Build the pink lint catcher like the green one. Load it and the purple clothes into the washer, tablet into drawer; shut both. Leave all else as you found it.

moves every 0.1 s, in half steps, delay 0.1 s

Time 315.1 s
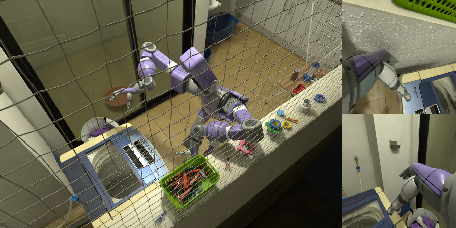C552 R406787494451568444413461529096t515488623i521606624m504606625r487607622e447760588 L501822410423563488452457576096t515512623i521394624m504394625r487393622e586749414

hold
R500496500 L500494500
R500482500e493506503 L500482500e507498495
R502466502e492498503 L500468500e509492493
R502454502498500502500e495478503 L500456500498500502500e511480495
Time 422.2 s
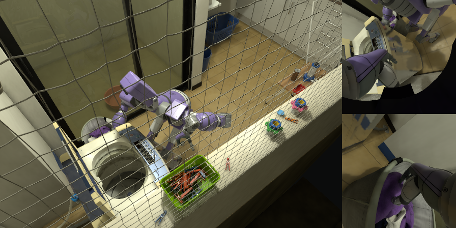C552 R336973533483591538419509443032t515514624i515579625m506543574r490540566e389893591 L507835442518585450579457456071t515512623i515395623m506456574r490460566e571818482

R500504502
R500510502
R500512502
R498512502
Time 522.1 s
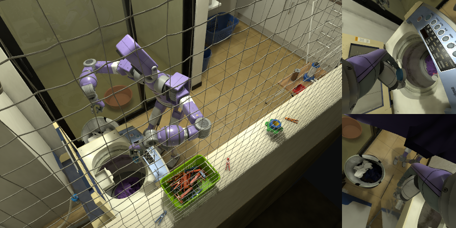C552 R351833515456584469573553542009t515530624i516565625m507543574r490540566e341791585 L430826417483586452582486445021t514479624i516430625m506455563r490457556e530782442

L399530484502518512500
L397532483502520512500
L399530484503518510500e409524485
L401534484503518510500e404526491
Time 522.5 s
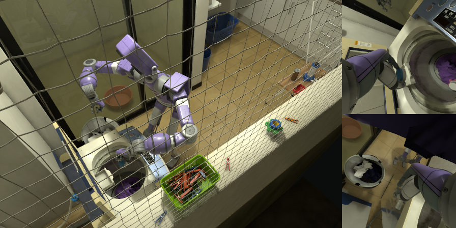C552 R351833515456584469573553542009t515530624i516565625m507543574r490540566e341791585 L408833413470586458575494434021t514479624i516430625m506455563r490457556e512787436

L404542482503516510500
L414554482501512508500
L426566479501508506500
L440572479t502489498i501511498
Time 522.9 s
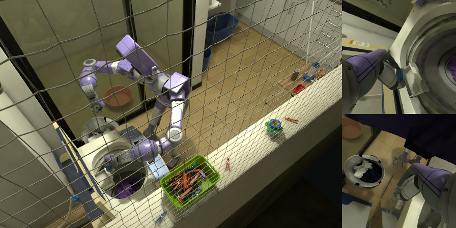C552 R351833515456584469573553542009t515530624i516565625m507543574r490540566e341791585 L388843410461584463568500426021t514479624i516430625m506455563r490457556e491795435

L458564482
L474544486
L489520490
Lt501491498i501509498
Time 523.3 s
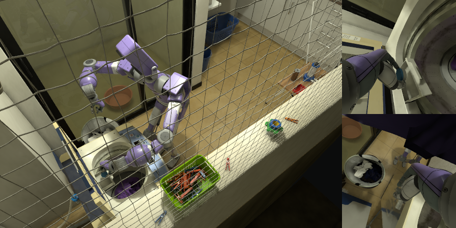C552 R351833515456584469573553542009t515530624i516565625m507543574r490540566e341791585 L380855407460584464567501426021t515479624i515430625m506455563r490457556e477803439

L500498498t500494499i500505499
Lt500496499i500504499m500500501r500501501
L498506500m500501502r500501502
L496520497m500501503r500501503
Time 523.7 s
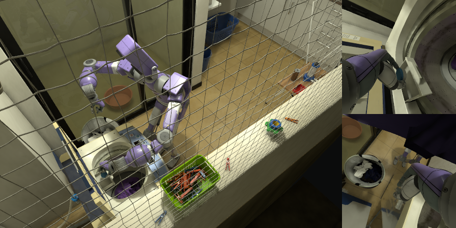C552 R351833515456584469573553542009t515530624i516565625m507543574r490540566e341791585 L380855406460584464567500426022t515480624i515429625m506455563r490457556e476803439

L495534495t500495500
L493538493
L493534495
L496524497
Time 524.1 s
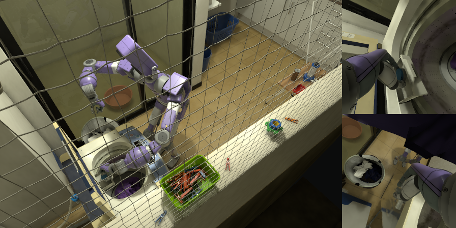C552 R351833515456584469573553542009t515530624i516565625m507543574r490540566e341791585 L378861405460584464567500426022t515480624i515429625m506456566r490458559e473806441

L500518500
L500514500
L500512500
hold
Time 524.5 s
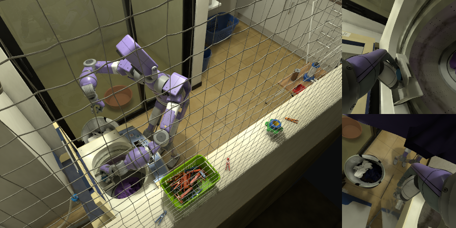C552 R351833515456584469573553542009t515530624i516565625m507543574r490540566e341791585 L378865405460584464567500426022t515480625i515429625m506456566r490458559e471808442

L500502500
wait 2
Lt499497500i500503500m500500501
Lt500499500i500501500m500500501
Lt500501500i500499500m500500499
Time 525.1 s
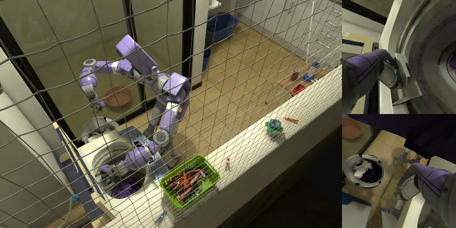C552 R351833515456584469573553542009t515530624i516565625m507543574r490540566e341791585 L378866405460584464567500426022t515480625i515429625m506456566r490458559e471809443

Lt500502500i500499500m500500499
Lt500502500i500498500
Lt500503500i500497500
Li500496500m500500502r500501501
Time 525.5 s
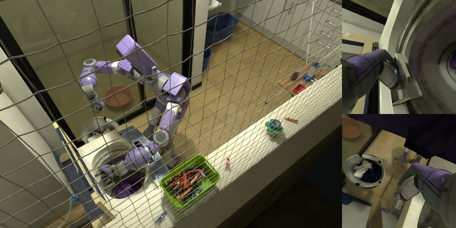C552 R351833515456584469573553542009t515530624i516565625m507543574r490540566e341791585 L378866405460584464567500426025t515482625i515427626m506456566r490458559e471809443

Lm500500505r500501504
Li500498500m500500506r500501505
Lm500500505r500501505
L500492500m500500504e503490496
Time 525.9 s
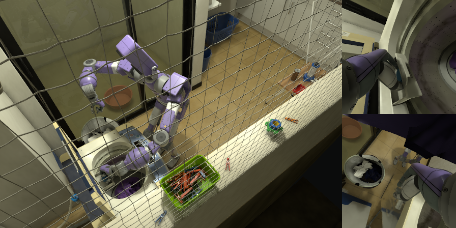C552 R351833515456584469573553542009t515530624i516565625m507543574r490540566e341791585 L378866405460584464567500426029t515484625i515423626m506456571r490459563e471809443

L502472502r500500502e512480490
L508454503e527474484
L515446510498502502500e541476480
L530456518495506505500t500504500i500496500e562484478
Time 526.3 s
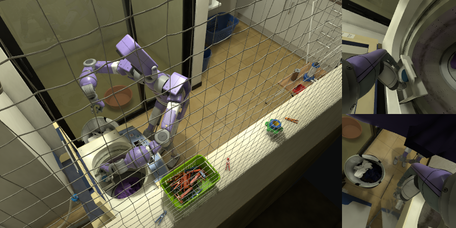C552 R351833515456584469573553542009t515530624i516565625m507543574r490540566e341791585 L379859406460584463567500426029t515484625i515423626m506456574r490460566e473805441

L552474534492514511500t500509500i500491500e592498481
L561502541490516515500e596514489
L548534533492512511500
L522550515497508506500
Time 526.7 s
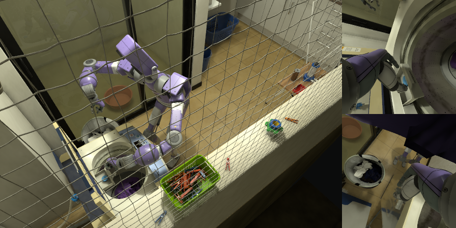C552 R351833515456584469573553542009t515530624i516565625m507543574r490540566e341791585 L389855413450578462561500421041t515492625i515415626m506456574r490460566e491804437

L496552497500504502500
L478536485
L467518477
L461504472
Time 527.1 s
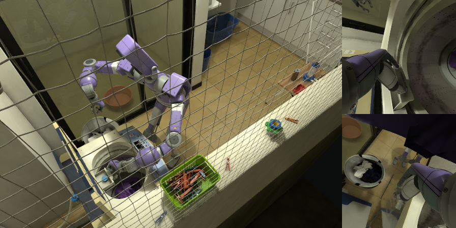C552 R351833515456584469573553542009t515530624i516565625m507543574r490540566e341791585 L387865412448577463559501419043t516493625i515414626m506456574r490460566e490811439

L460500472
L458500472
L461500472
L467500477
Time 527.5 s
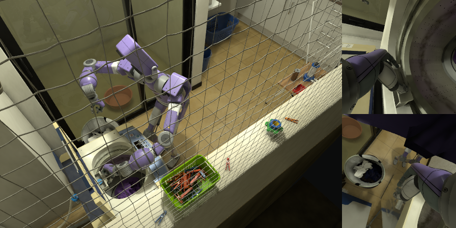C552 R351833515456584469573553542009t515530624i516565625m507543574r490540566e341791585 L379865406448577463559501419043t516493625i515414626m506456574r490460566e477811442

L476500484t498499499
L485500492
L491500493
L491500493t498499500i500499500
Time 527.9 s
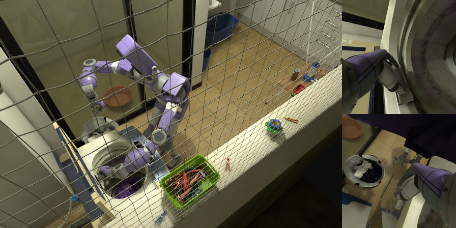C552 R351833515456584469573553542009t515530624i516565625m507543574r490540566e341791585 L375865403448577463559501419042t516493624i515414626m506456574r490460566e467810445

R500500500 L489500492
L489498492
L489500492
L489500492t497500500
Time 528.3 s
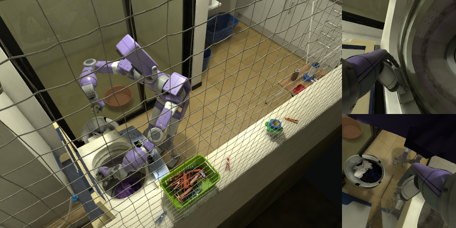C552 R351833515456584469573553542009t515530624i516565625m507543574r490540566e341791585 L373865401448577463559500419042t517492624i516413626m506456574r490460566e461808447

L487500492t496501500
L487502494t495501500i499501500e441476530
Li498501500e458484522
Lt492501500
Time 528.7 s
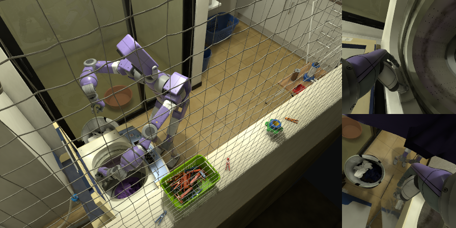C552 R351833515456584469573554542009t515530624i516565625m507543574r490540566e341791585 L372865401448577463558501419042t519492624i517413626m506456574r490460566e452805451

Lt491501500i496501500
Lt490501500
L493498495t489505499i495497499e518506490
L499492496t489506499e563520467
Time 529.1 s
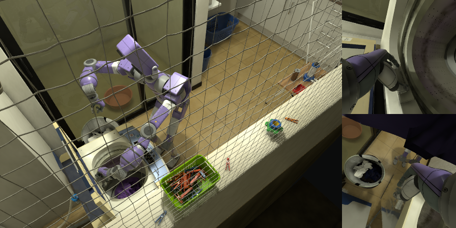C552 R351833515456584469573554542009t515530624i516565625m507543574r490540566e341791585 L372865401448577463558500419043t519492625i517413626m506456574r490460566e450804452

L506488503t487507499i494496499e587520456
L513482508e576512462
L516484512t490505499i496498500
L520480513t496503499i502500500
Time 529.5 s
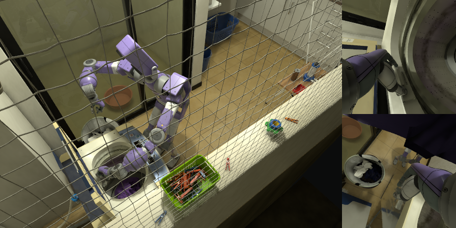C552 R351833515456584469573553542009t515530624i516565625m507543574r490540566e341791585 L374862402448577462559500419051t509499624i512409625m506456574r490460566e464807445

L535452513504494503500t504499500
L545422510509486505500t507497501i503501501
L537404497517478508500t507497501
L520394485521472509500e549454479
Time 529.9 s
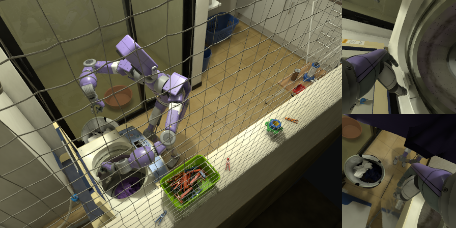C552 R351833515456584469573553542009t515530624i516565625m507543574r490540566e341791585 L381850404449577462565505424050t512498624i514409625m506456574r490460566e480805439

L509394477521470509500t502499500e531448482
L508390475523470509500e528448488
L510392475523470509500e525452491
L512390473521470509500e520448491
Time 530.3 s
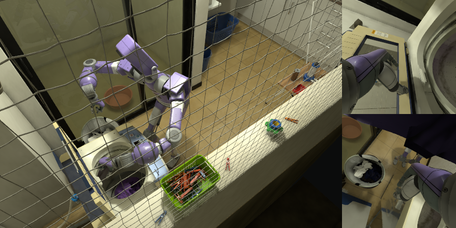C552 R351833515456584469573553542009t515530624i516565625m507543574r490540566e341791585 L384827399452579463579521442049t515497624i515409626m506456574r490460566e489795435

L510392475521470509500e519448495
L509392477523468511500e519450497
L509400479521468511500e516452498
L509404481521468509500t500496500e510448499
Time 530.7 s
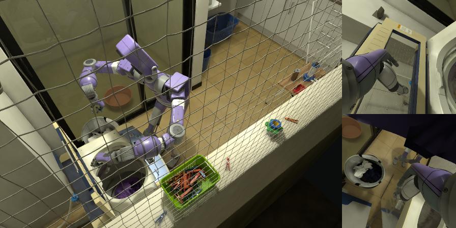C552 R351833515456584469573553542009t515530624i516565625m507543574r490540566e341791585 L386805394454582465587534465049t515497624i515409626m506456574r490460566e493785434

L506410487521470509500t500491500i500506499e508448501
L506414489521468511500t500495500i500509499e512448504
L507420491521468511500t500495500i500510500
L507422495521468509500t500496500i500505500
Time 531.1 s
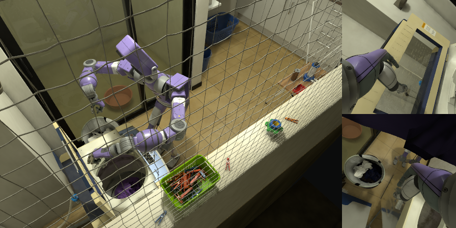C552 R351833515456584469573553542009t515530624i516565625m507543574r490540566e341791585 L388786392456583467589544491039t515490624i515417625m506456574r490460566e495774434

L504432499521468509500i500503500
L502432500521468509500t500499500i500503500
L502438502521470509500t500494500i501507500m500500498r500500499
L502438502521468511500t500499500i500501500m500500501r500500501e496454512
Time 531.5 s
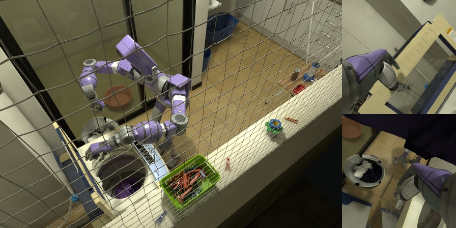C552 R351833515456584469573553542009t515530624i516565625m507543574r490540566e341791585 L389771391457585470585549519033t515487624i515422625m506456574r490460566e496764436

L495442495521468509500i500498500m500500501e484454514
L480442487519470509500r500500501e464460515
L450464467513480506500i500498500e425476516
L428484449508488503500
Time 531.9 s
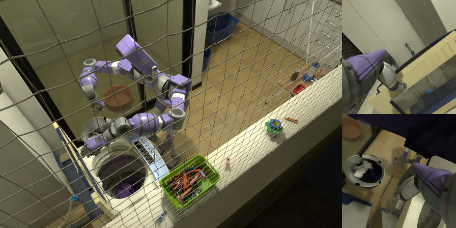C552 R351833515456584469573553542009t515530624i516565625m507543574r490540566e341791585 L387760390458586473575550543032t515486624i515422625m506456574r490460566e493755438

L428498449
L446504464
L472504482
hold
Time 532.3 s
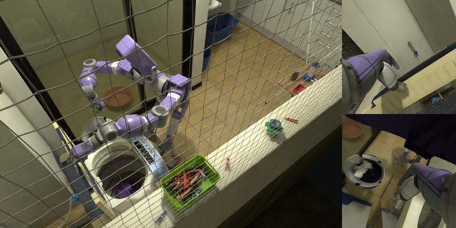C552 R350833515456584469573553542009t515530624i516565625m507543574r490540566e341791585 L374759381458587474573549547032t515486624i515421625m506456574r490460566e471755443

hold
hold
L500522498
L500542498
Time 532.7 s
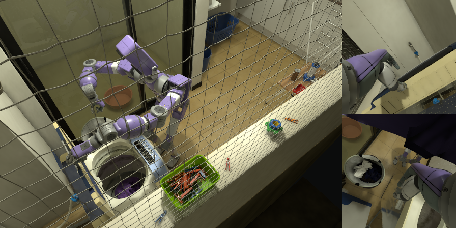C552 R351833515456584469573553542009t515530624i516565625m507543574r490540566e341791585 L374759380458587473573550546032t515486624i515421625m506456574r490460566e469756443

L504552501
L511546506500500502500
L526528518497500504500e563502483
L539512528497500506500
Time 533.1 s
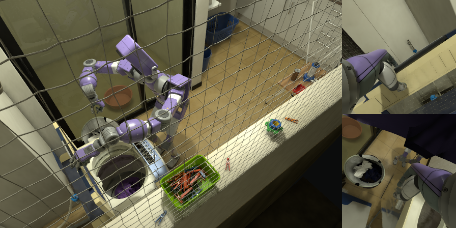C552 R351833515456584469573553542009t515530624i516565625m507543574r490540566e341791585 L375769381457586473573551546032t515486624i515421625m506456574r490460566e475760440

L548504533497500506500
L550506535497500506500
L555510538497502508500i500502500
L564518545495502509500
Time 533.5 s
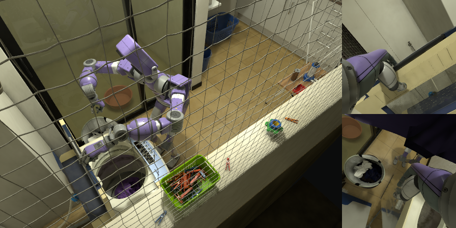C552 R351833515457584469573553542009t515530624i516565625m507543574r490540566e341791585 L384770388454583470570555545033t515486624i515419625m506456574r490460566e491759437

L574526551494500511500i500503500
L579532556494500513500
L577540555492502513500i500501500e601544512
L575546555492502515500
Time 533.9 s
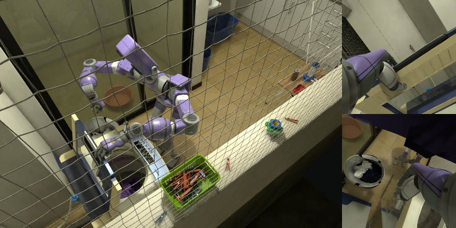C552 R351833515457584469573553542009t515530624i516565625m507543574r490540566e341791585 L400775399446577465565564542032t515486624i515422625m506456574r490460566e512766437

L573554555492502513500i500499500
L570560550492500513500
L565564543492500513500t500497500
L561570541494500511500t500495500
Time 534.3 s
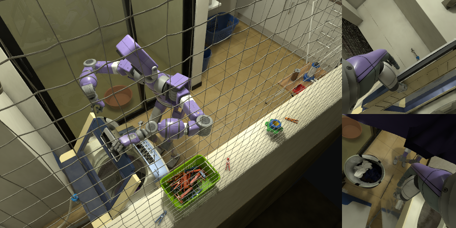C552 R351833515457584469573553542009t515530624i516565625m507543574r490540566e341791585 L415787410439568460558573537036t515490624i515421625m506456574r490460566e531777443

L557574538494502511500t500494500
L554580536492502511500t500493500
L546584533493500509500t500492500
L542588530495500509500t500492500
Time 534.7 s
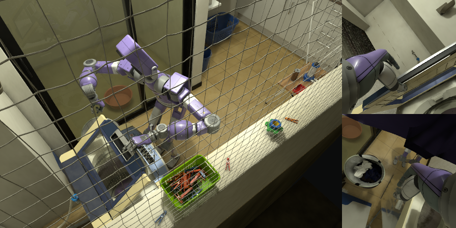C552 R351833515456584469573553542009t515530624i516565625m507543574r490540566e341791585 L427802418433561457552579533036t515490625i515421625m506456574r490460566e545786452

L537590525495500509500t500491499
L533592523495500507500t500491499
L528594518497500506500
L524594517497502504500e492522497
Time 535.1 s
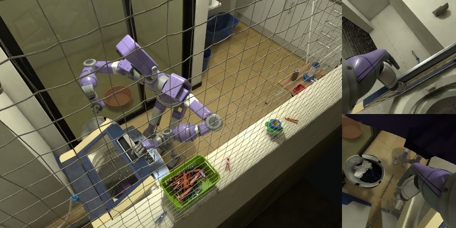C552 R351833515456584469573553542009t515530624i516565625m507543574r490540566e341791585 L434822424430555455546583530032t515486624i515421625m506456574r490460566e550790456

L516586512497502504500e485522490
L511572508
L507560505
L505544505
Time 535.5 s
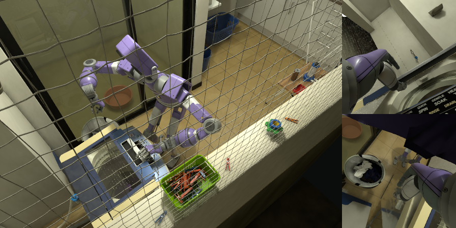C552 R351833515456584469573553542009t515530624i516565625m507543574r490540566e341791585 L437839426428553455544585528031t515485624i515421625m506456574r490460566e547796455

L507532507
L511520508
L515510510t500496500
L518504513
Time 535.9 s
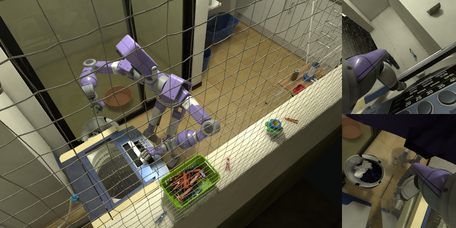C552 R351833515456584469573553542009t515530624i516565625m507543574r490540566e341791585 L439846427428553455544585528031t515485624i515421625m506456574r490460566e545799454

L520500513
L518494513500500498500
L513480508503500492500
L506468503508500487500t500501500
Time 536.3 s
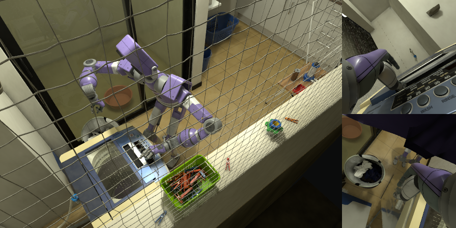C552 R351833515456584469573553542009t515530624i516565625m507543574r490540566e341791585 L442845430429554455545584529028t515482624i515421625m506456574r490460566e548797456

L489464492510500483500t500504500
L474468484513500480500
L465484477511500481500t500503500
L461498474508500485500
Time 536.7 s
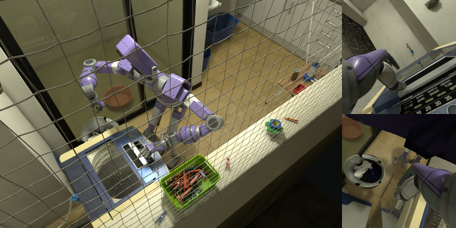C552 R351833515456584469573553542009t515530624i516565625m507543574r490540566e341791585 L440839428436566460555575535031t515485624i515421625m506456574r490460566e551792458

L472514482505500491500
L487522492
L496520497
hold
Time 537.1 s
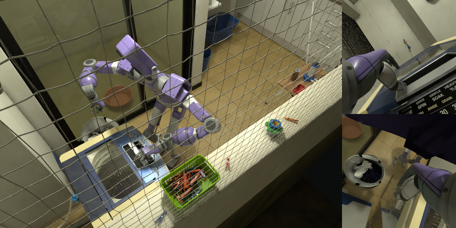C552 R351833515456584469573553542009t515530624i516565625m507543574r490540566e341791585 L435842425440570462560571537031t515485624i515421625m506456574r490460566e547794454

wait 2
L500504500t500502500
L500508500
L500512498t500503501
L498514498
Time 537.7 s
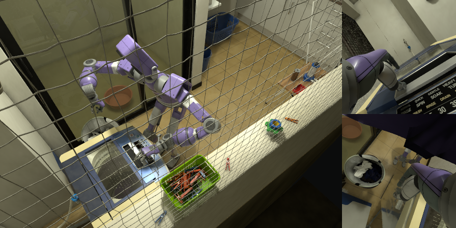C552 R351833515456584469573553542009t515530624i516565625m507543574r490540566e341791585 L435843425440570462560571537029t515483624i515421625m506456574r490460566e546795454

L498516498t500506501
L498518500t500508501
L498520500t500511501
L496522497t500513501
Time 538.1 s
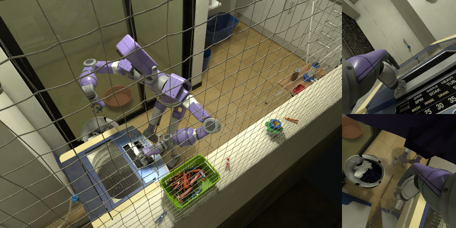C552 R351833515456584469573553542009t515530624i516565625m507543574r490540566e341791585 L435844425440570462560571537024t515478624i515421625m506456574r490460566e546795454

L496524497t500516501
L494526497t499519501
L496526497t499522501
L496528497t499526501
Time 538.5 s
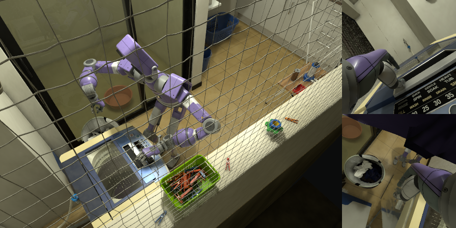C552 R351833515456584469573554542009t515530624i516565625m507543574r490540566e341791585 L435845425440570462559571537020t516474623i515421625m506456574r490460566e546796454

L496530497t499529501
L496530497t499531501
L496528497t499532501
L498526500502500498500t498533500
